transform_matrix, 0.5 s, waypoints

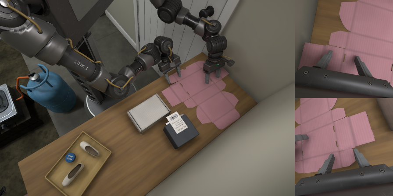R 490 56 31, 49 -18 -86, -57 -81 -16, 61. L 693 154 17, 34 -24 -91, -57 -82 0, 70. Base. Camera 529 -434 767, -15 39 -91, 91 41 2
right matrix: 0.662 -0.571 0.486 0.490 -0.564 -0.806 -0.178 0.056 0.493 -0.156 -0.856 0.031; gripper: 0.061
left matrix: 0.745 -0.574 0.340 0.693 -0.522 -0.819 -0.237 0.154 0.414 -0.001 -0.910 0.017; gripper: 0.070
base: 0.000 0.000 0.000

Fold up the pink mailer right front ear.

right matrix: 0.645 -0.559 0.522 0.515 -0.592 -0.797 -0.122 0.089 0.484 -0.230 -0.844 0.057; gripper: 0.050
left matrix: 0.751 -0.572 0.330 0.692 -0.522 -0.820 -0.233 0.153 0.404 0.002 -0.915 0.006
base: 0.000 0.000 0.001
